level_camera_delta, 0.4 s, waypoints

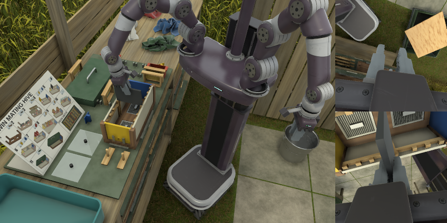R -164 898 973, 26 96 7, 25 -14 96, 12. L 517 817 658, 1 100 0, -11 0 -99, 24. Base. Camera 1151, 2 73 68, 100 -3 0

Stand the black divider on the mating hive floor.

R500504504493500500488 L500500500 B500500500
